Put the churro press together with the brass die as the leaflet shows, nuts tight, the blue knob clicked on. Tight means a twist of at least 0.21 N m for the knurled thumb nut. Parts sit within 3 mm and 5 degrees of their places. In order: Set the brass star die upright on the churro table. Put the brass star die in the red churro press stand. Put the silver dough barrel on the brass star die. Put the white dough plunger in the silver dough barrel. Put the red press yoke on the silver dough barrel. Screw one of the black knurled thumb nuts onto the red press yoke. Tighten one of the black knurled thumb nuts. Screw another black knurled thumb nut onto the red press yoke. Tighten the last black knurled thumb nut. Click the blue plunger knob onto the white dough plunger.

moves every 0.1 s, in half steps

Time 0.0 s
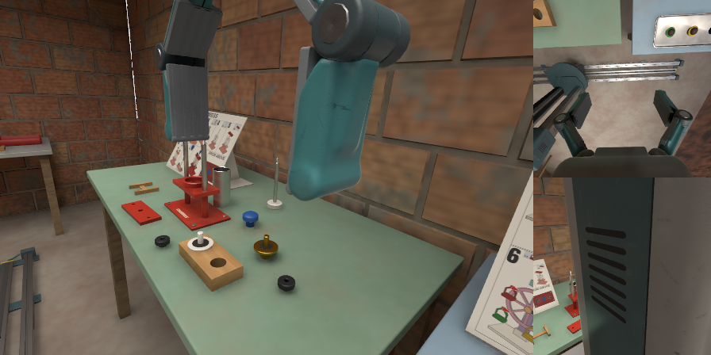C518 R497507281500600500564500423096e475456291

hold
R500490500
R500476500
R500462500
R500454500
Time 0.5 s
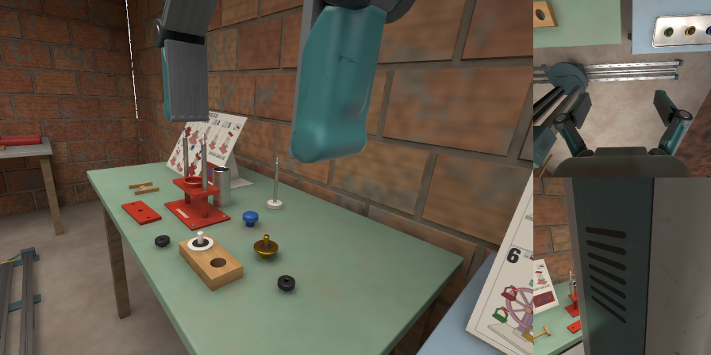C518 R497503281500600500564500423096e475454291

R500462500
R500476500
hold
hold
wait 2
B500496504
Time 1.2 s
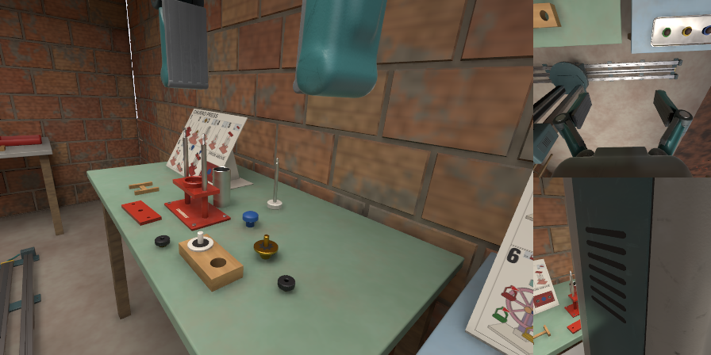C518 R497499281500600500564500423096e475449291

B500489511
B500481519
B500474525
B499468532
B498461538
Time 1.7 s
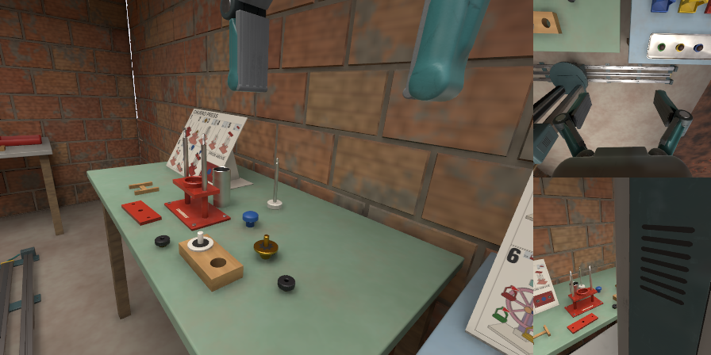C518 R509499286500600500570500428096e486449295

B497455544
B495449549
B492444554
B489439558
B486436561
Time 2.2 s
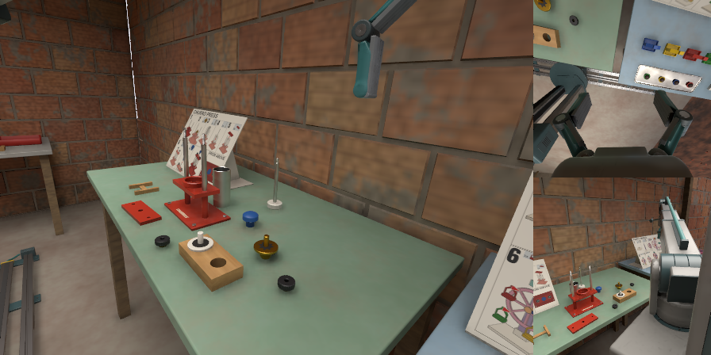C518 R534499300500600500582500443096e511449304

B482434563
B478433565
B475433566
B472434566
B469437565
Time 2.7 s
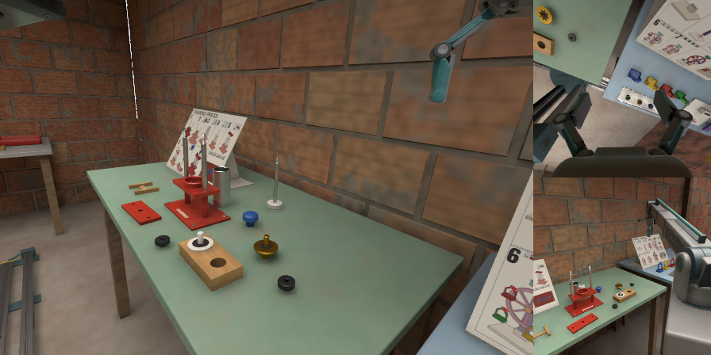C518 R559499317500600500593500464096e535449315

B467441564
B465445561
B465450558
B466455554
B468461549
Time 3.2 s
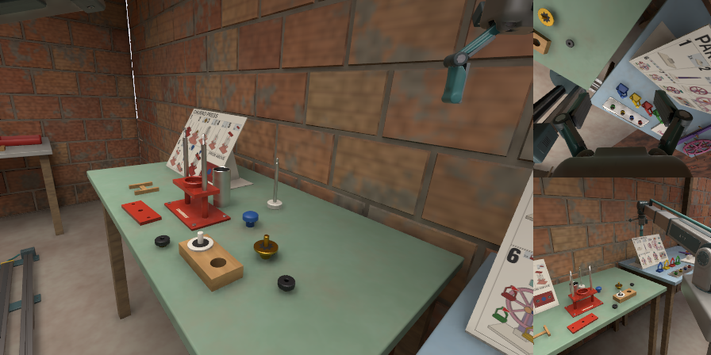C518 R570499332500600500599500486096e547449325

B470467544
B473473538
B477478532
B482483525
B487488518
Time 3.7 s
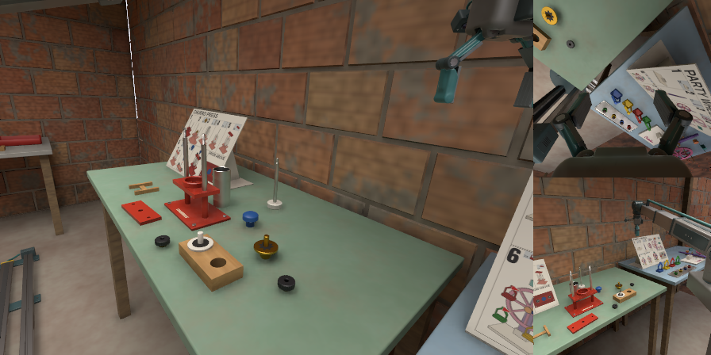C518 R572499340500600500600500500096e550449330

B492493511
hold
hold
R497502502500500500460
R490508506500502500460
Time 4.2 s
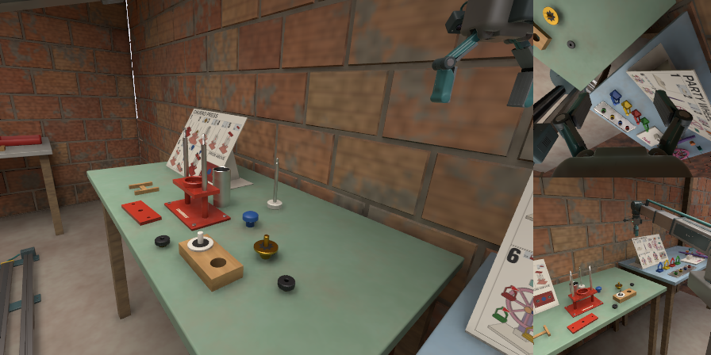C518 R572499342500600500600500502096e550449331

R477518512500506500460
R452538525500514500460
R429556537500520500460
R409570547500526500470
R399578553500528500500
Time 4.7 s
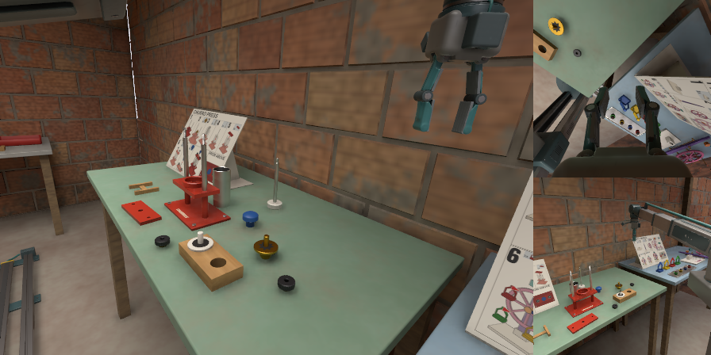C518 R562507347500600500600500492036e541457335

R395582554500530500500
R393582555500530500500
R393584555500530500500
R394582557500530500500
R394584557500530500500
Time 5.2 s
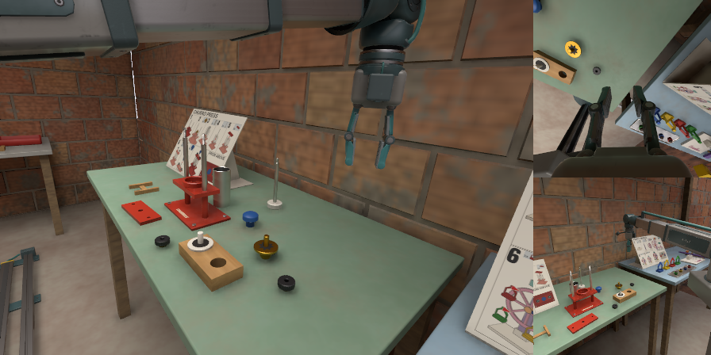C518 R541524358500600499596500471036e521472344

R394582557501530502500
R394584557501528502500
R394582557503528501500
R393584555502526499500
R396588553500526500500
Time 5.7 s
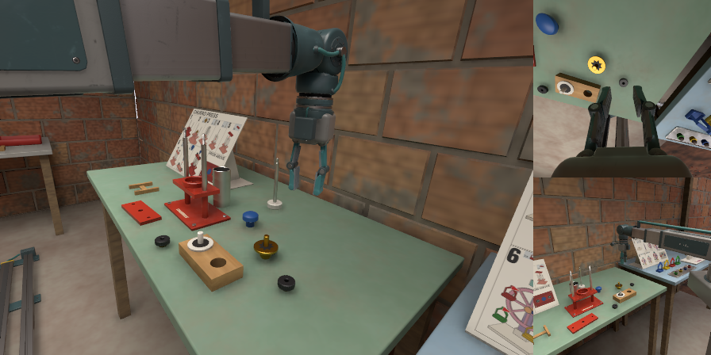C518 R519541370500600500588500453036e501486353

R406592549500526500500
R420592542501528502500
R445580529501524502500
R469560515501518502500
R487536506
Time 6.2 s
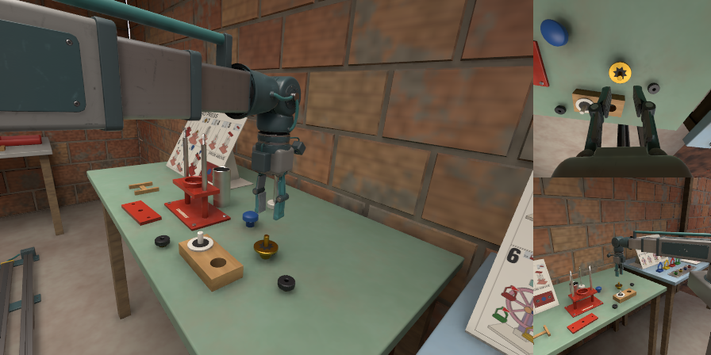C518 R505558378500600499579500438036e489500359

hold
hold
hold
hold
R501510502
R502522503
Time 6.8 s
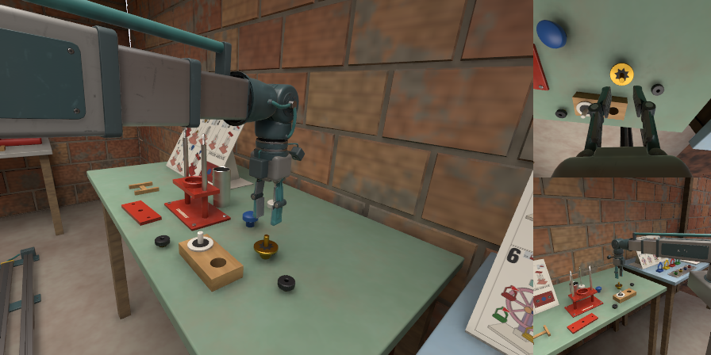C518 R504561378500600500577500437036e488503359

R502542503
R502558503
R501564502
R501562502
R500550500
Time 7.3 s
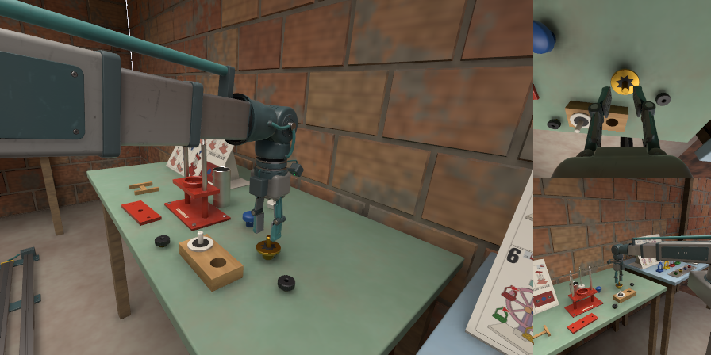C518 R505571379500600500577500437036e489511360

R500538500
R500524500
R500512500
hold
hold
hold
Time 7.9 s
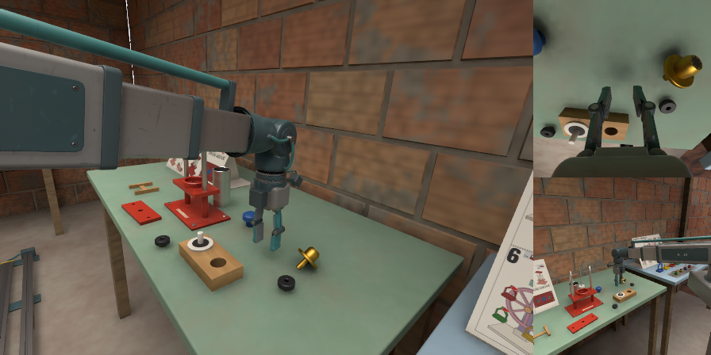C518 R505576379500600500577500437036e489515360

hold
R500494500502504496540
R502488499504508491540
R505480497508512483540
R510472494512516478540
R517466489516520473500
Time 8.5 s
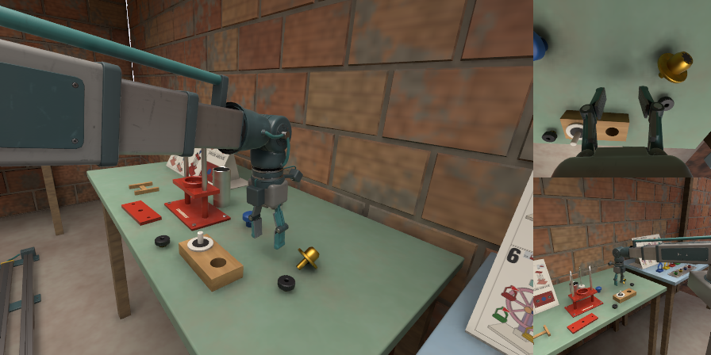C518 R505574379505600502574498433053e486513357

R524464482519522470500
R535464473521526466500
R544466465523526465500
R548472460526526465500
R547480461525524468500
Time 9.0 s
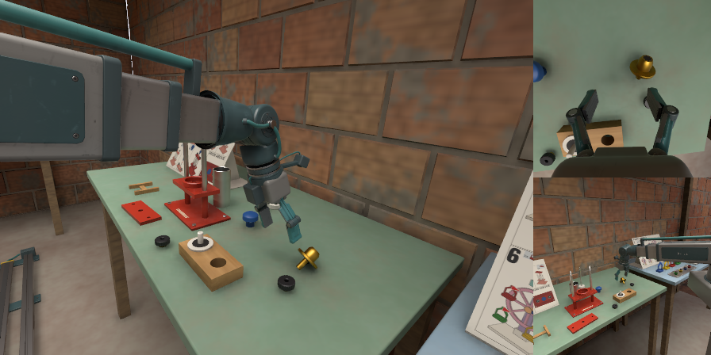C518 R512567373531594514560492420078e479510346

R539490468524522474500
R530496477521518477500
R521502485518516479500
R514508489516514481500
R510512494517512482500
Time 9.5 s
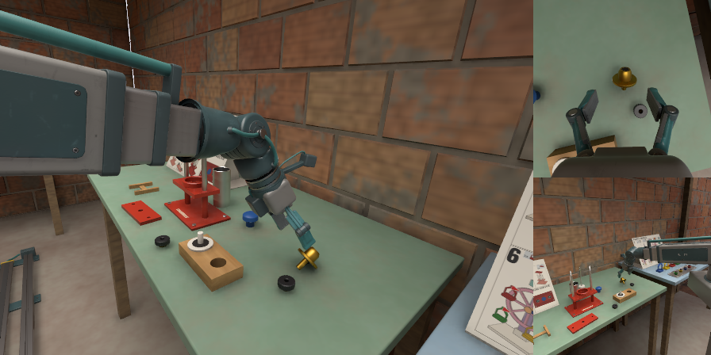C518 R518566368547586521548495413078e475513337

R508516495517510482500
R505520497515508486500
R503522498511506491500
R500518500
R500510500503502498500
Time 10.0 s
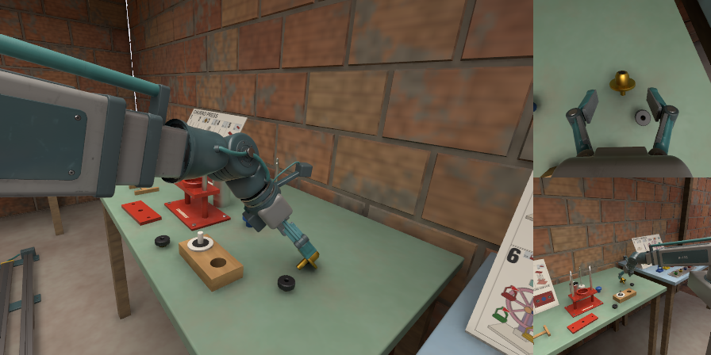C518 R520570367557578526542500409078e471519334

hold
hold
hold
R504510502
R509518504
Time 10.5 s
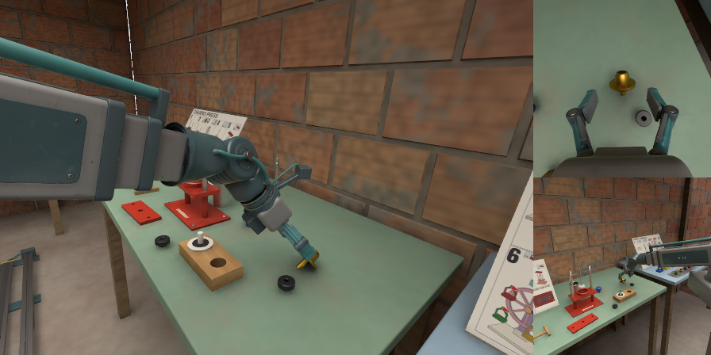C518 R520571368557578527542500409078e471520334

R519532507
R524540509
R528546511
R527544514
R524538511
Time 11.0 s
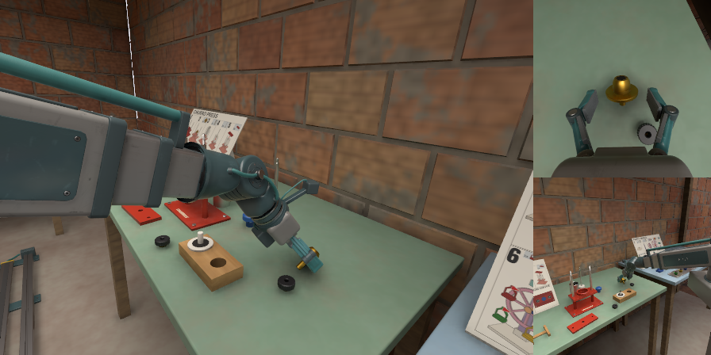C518 R525579370557578526542500409078e476527336

R520528509
R512516504
R507508503
R501504502
hold
hold
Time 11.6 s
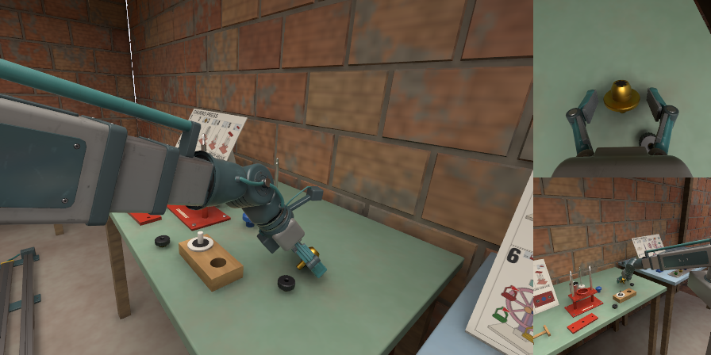C518 R527582371557578527542500409078e478530338

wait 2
R500500500500500500460
R500500500500500500460
R500500500500500500460
R500500500500500500460
R500500500500500500460
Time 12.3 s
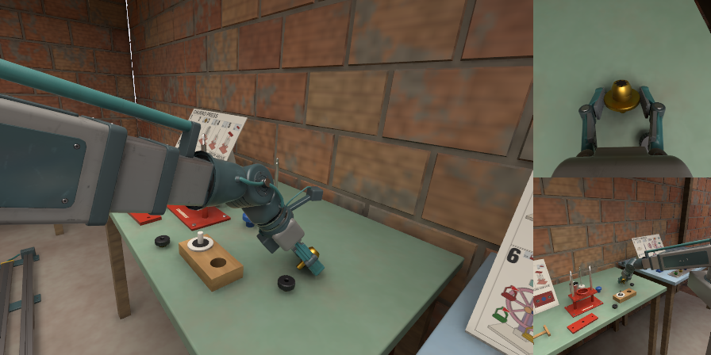C518 R527582371557578527542500409054e478530338

R500500500500500500460
R500500500500500500490
R500500500500500500490
R500498500500500500490
R500486500
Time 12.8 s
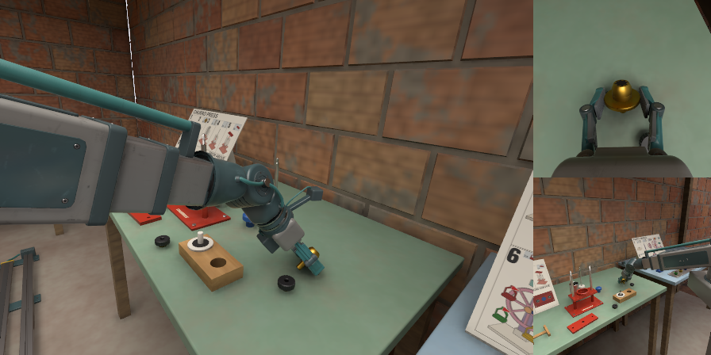C518 R527582371557578526542500409054e478530338

R500472500497498499500
R499466498488494503500
R499468498478490507500
R500474500467486511500
R500478500462484514500
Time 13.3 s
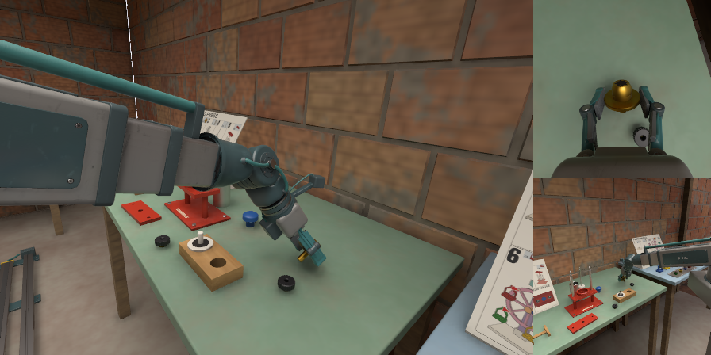C518 R527577370554582521546493411054e480524340

R500480500461482517500
R500482500465482515500
R500486500467484516500
R501488502471484514500
R501490502473486514500
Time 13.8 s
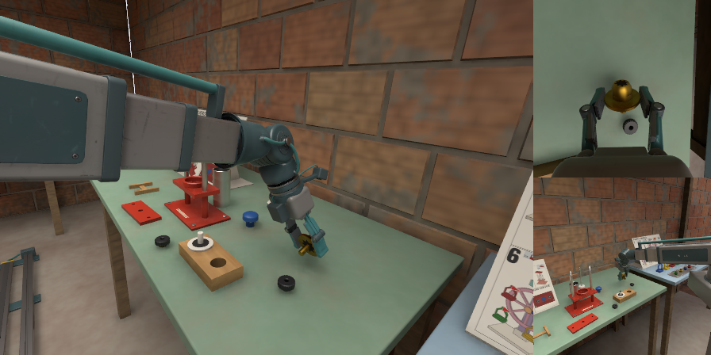C518 R527573371541591504559477423054e486517349

R503492501475486513500
R504492502477488512500
R502494503479488511500
R502494503481488512500
R501494502481488512500
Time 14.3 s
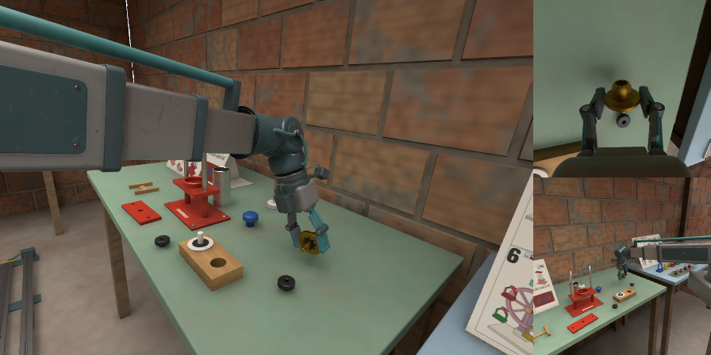C518 R527572371534594494567471431054e491515356

R503494501481488512500
R504496502481488512500
R503496505482488513500
R503496505482490513500
R502498503482490513500
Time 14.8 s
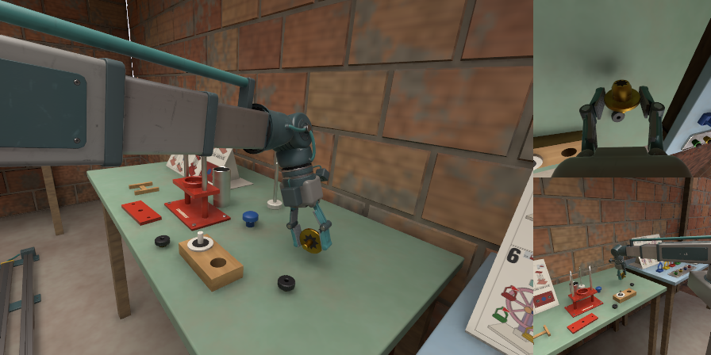C518 R528572372526595483575470442054e496514362

R502498503482490513500
R504498502482488513500
R504498502482488513500
R504500502483488515500
R502500503483490515500
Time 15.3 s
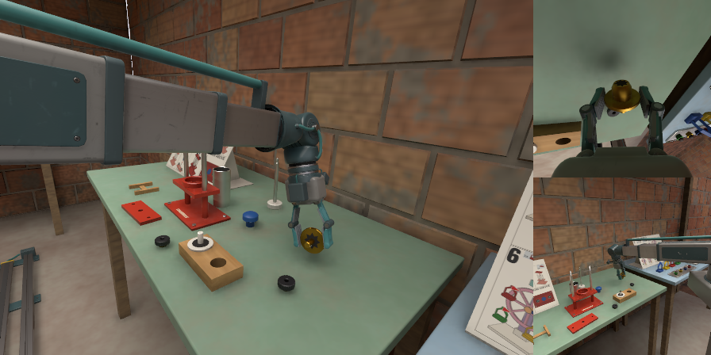C518 R528572372519595475582470451054e501514368

R501500502483490515500
R501502502483490515500
R501502502483488515500
R501502502483488515500
R501502502483488515500
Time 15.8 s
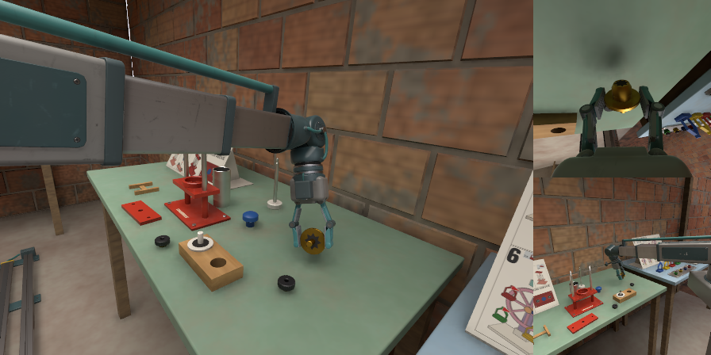C518 R529572372511593465588475461054e506516374

R501504502484488517500
R501506502483488518500
R501506502482488521500
R501508502480486524500
R501510502477484528500
